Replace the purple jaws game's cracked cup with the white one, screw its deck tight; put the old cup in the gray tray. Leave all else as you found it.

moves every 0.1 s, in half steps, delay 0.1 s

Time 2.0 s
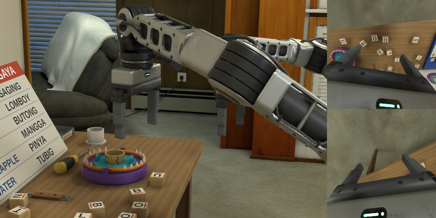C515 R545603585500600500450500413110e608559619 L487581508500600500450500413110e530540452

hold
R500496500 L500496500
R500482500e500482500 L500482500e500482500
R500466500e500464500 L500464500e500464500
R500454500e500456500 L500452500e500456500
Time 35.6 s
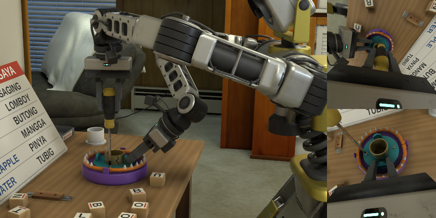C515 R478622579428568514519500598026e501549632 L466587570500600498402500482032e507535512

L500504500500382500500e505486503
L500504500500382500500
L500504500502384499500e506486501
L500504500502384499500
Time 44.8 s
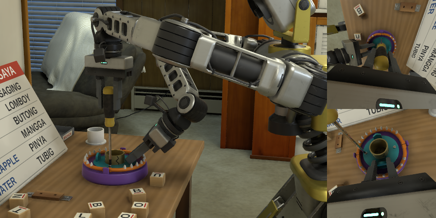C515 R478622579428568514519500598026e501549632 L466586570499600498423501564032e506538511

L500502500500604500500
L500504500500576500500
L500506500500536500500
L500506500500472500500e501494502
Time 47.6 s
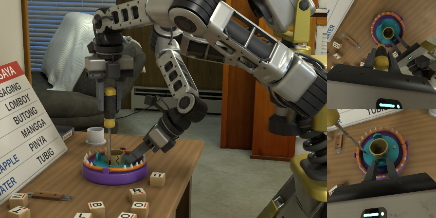C515 R478622579428568514519500598026e501549632 L466586570498600503592501539032e515520516

L498504501499500498500
hold
L500504500
L502502499500504500500
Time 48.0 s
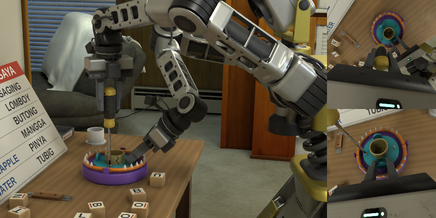C515 R478622579428568514519500598026e501549632 L466586570499600502592500540032e515520516

L500500500500514500500
L500496500500532500500
L500496500500564500500
L500498500500594500500e490516490
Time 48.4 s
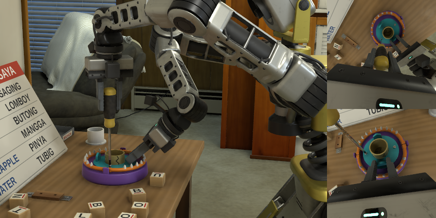C515 R478622579428568514519500598026e501549632 L466586570499600503597501522032e514521515

L500498500500606500500
L500498500500608500500
L499500498500608500500e488522495
L499500498500610500500
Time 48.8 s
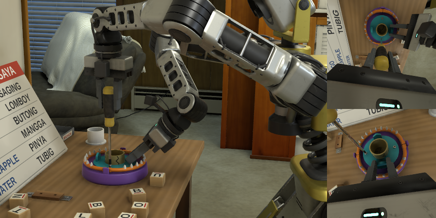C515 R478622579428568514519500598026e501549632 L466585570501600503584501445032e511526513

L500500500500610500500e492518499
L500500500500608500500
L500500500500608500500
L499500498500608500500e491516502
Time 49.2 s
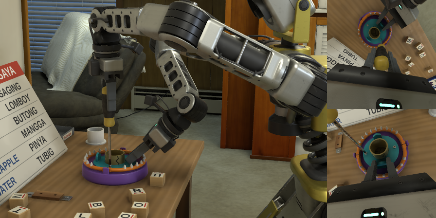C515 R478622579428568514519500598026e501549632 L466585570502600501516501401032e509531512

L500500500500610500500
L501500502500610500500e494512502
L500500500500608500500
L500500500500608500500
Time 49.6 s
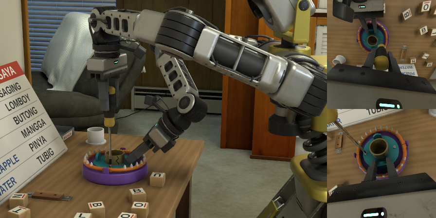C515 R478622579428568514519500598026e501549632 L466585570502600499438501422032e507534512

L499502498500610500500e494510499
L499500498500610500500
L498500501500608500500
L498500501500608500500e497510497
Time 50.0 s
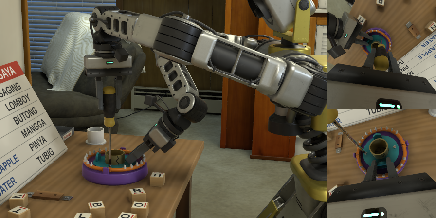C515 R478622579428568514519500598026e501549632 L466585570501600498400501493032e506537512

L500500500500610500500
L500500500500610500500e499508493
L500502500500608500500
L498500501500604500500
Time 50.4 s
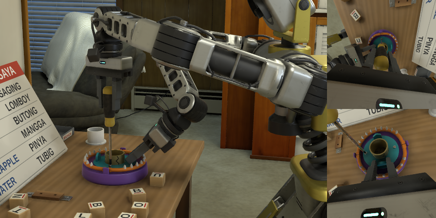C515 R478622579428568514519500598026e501549632 L466585570499600498428501569032e506539511

L500504500500576500500e499506496
L499508498500536500500
L500506500500472500500
L500504500499414498500
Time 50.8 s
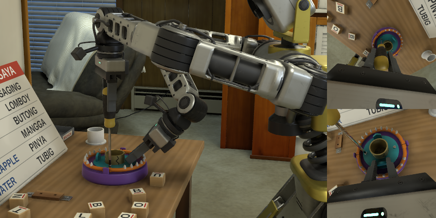C515 R478622579428568514519500598026e501549632 L466586570497600499463500593032e506540510

L500504500499388498500e502488509
L502504499499384498500
L502504499500384500500
L500504500499384498500e504488507
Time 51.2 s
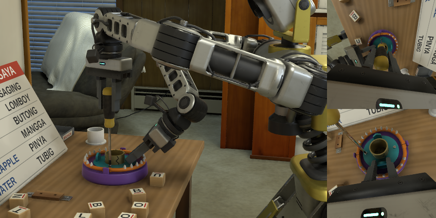C515 R478622579428568514519500598026e501549632 L466586570499600498403500526032e506538511

L500504500499382498500
L501504502499382498500
L500504500500384500500e505486503
L500504500500384500500
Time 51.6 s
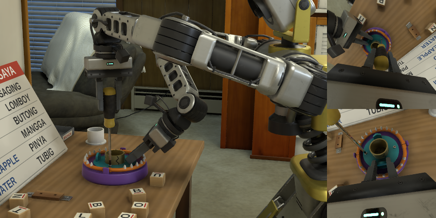C515 R478622579428568514519500598026e501549632 L466586570502600498419500442032e507535512

L500504500500384500500
L500504500502384499500e506484501
L500504500502384499500
L500504500500384500500
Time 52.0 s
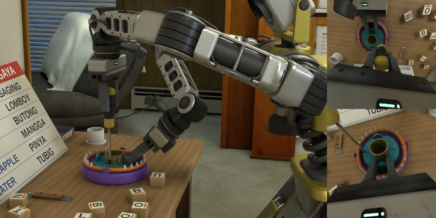C515 R478622579428568514519500598026e501549632 L466586570502600501482501402032e509531512

L498504501499384498500e510482502
L498504501499384498500
L500504500500384500500
L500504500500384500500e513476503
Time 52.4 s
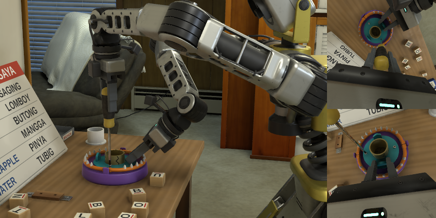C515 R478622579428568514519500598026e501549632 L466586570501600502572501431032e510528512

L500504500500384500500
L500504500500394500500
L500504500500434500500
Le504492507
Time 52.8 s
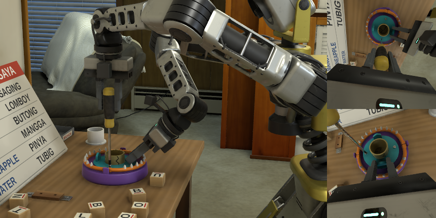C515 R478622579428568514519500598026e501549632 L466586570499600503600501496032e513523513

hold
hold
L500492500500520500500
L500480500500542500500
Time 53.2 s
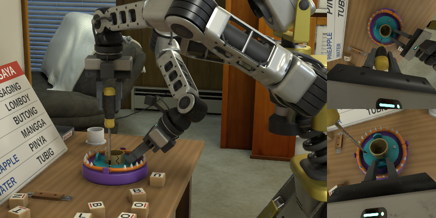C515 R478622579428568514519500598026e501549632 L466586570499600503600501492032e513523514

L503474500498568501500
L503476500500590503500e498504494
L503478500500598503500e498504494
L504480502500600503500e496508495
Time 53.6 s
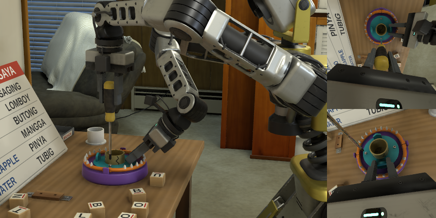C515 R478622579428568514519500598026e501549632 L467581570499600503582502443032e512524512

L505484506500600503500e495512497
L505488509498600504500e493512501
L505492512497600503500e492512506
L506496516498600501500e492512509
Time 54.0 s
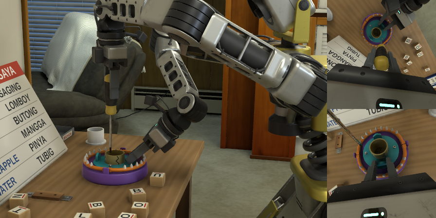C515 R478622579428568514519500598026e501549632 L468577572499600502510502401032e511526512

L505498519498600501500e492514509
L504500520500600503500e490514510
L504500520500598503500e492514512
L502500519498598504500e491514515
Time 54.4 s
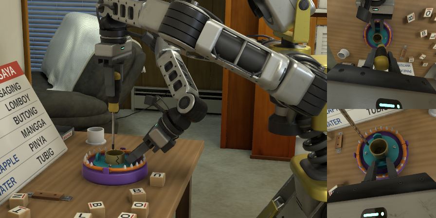C515 R478622579428568514519500598026e501549632 L469577576499600503439501421032e509529515

L501500520497600503500e493514516
L502500522497600503500e493512519
L501502523498600501500e494512521
L501500523498600501500e495512519
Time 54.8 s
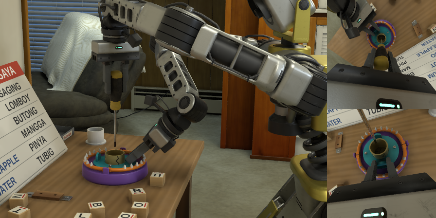C515 R478622579428568514519500598026e501549632 L470577580498600502403499476032e507532519

L501500523500600503500e494512521
L501500523498600504500e495512519
L501500523497600503500e497512521
L501502523497600503500e495510525
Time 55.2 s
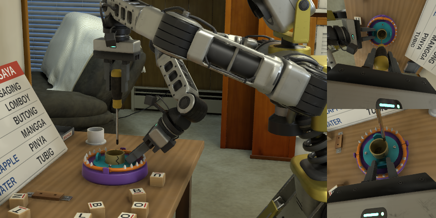C515 R478622579428568514519500598026e501549632 L470577586498600501418498558032e506535524

L501504523498600501500e497510521
L501506520498600501500e497510518
L501510517498600501500e497510515
L500514513497600503500
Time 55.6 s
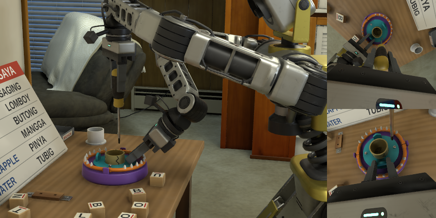C515 R478622579428568514519500598026e501549632 L470579591498600501481499598032e506537528

L499520508497600503500
L499522506498594501500
L500518503498576501500
L501512502498554501500e499504498
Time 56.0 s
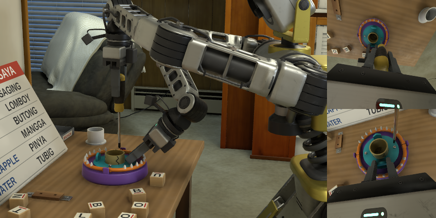C515 R478622579428568514519500598026e501549632 L470583592497600501547501588032e504542529

L501506502500528500500
L498500501500510500500
hold
hold
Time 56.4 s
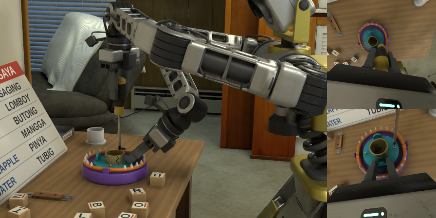C515 R478622579428568514519500598026e501549632 L470584592497600501559501581032e504542529

L502508499
L502516499502500499500
L500516500
L500512500500492500500
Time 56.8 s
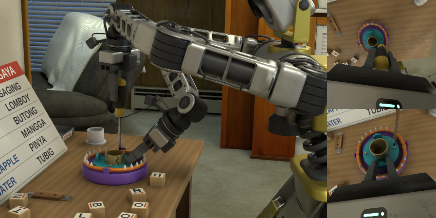C515 R478622579428568514519500598026e501549632 L471586592498600501559500581032e504543528

L500508500500452500500
L499506498500412500500e503492500
L500504500499394498500
L500504500499390498500
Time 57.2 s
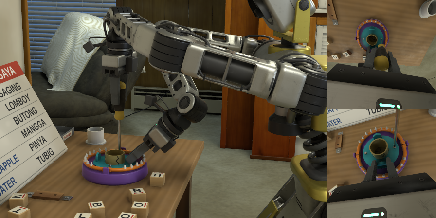C515 R478622579428568514519500598026e501549632 L470587592497600500507500600032e504542528

L500504500499390498500e504490507
L502504499499388498500
L502504499499388498500
L502504499499390498500e504492507
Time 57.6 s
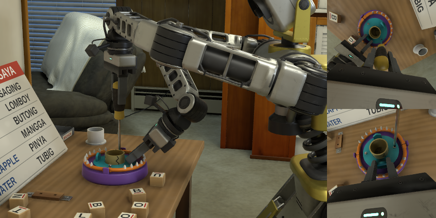C515 R478622579428568514519500598026e501549632 L470587592498600498438500578032e505540530

L500504500499390498500
L500504500499390498500
L502504499499390498500e504492505
L502504499499390498500
